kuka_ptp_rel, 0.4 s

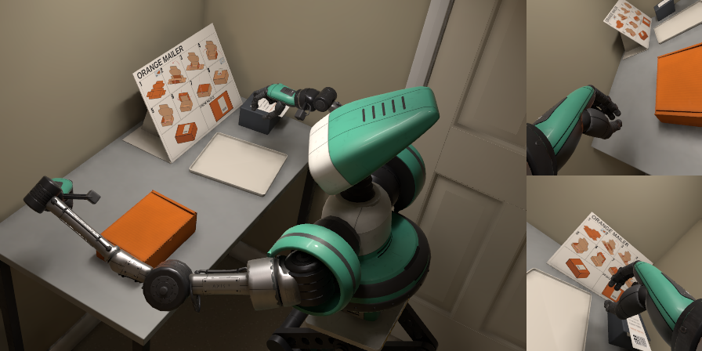R joints 4 45 30 121 53 -57 2, 535 -417 965, 51 3 -86, 86 3 51, 26, tips 15 26 124, 24 67 125, 7 67 125, -10 40 66, -22 39 60. L joints 80 31 -25 50 76 -86 -51, 684 271 969, 8 -14 -99, -55 82 -15, 5, tips 15 -37 124, 21 -57 126, 4 -57 126, -12 -57 122, -28 -60 109. Torso joints 193. Base. Camera -230 1159 2158, 32 -70 -64, -86 -50 12

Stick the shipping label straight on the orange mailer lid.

R: PTP_REL {A1 -1.58, A2 0.71, A3 9.15, A4 -12.23, A5 12.27, A6 3.56, A7 -15.21}
R: GRIP(26.0)
L: GRIP(5.5)
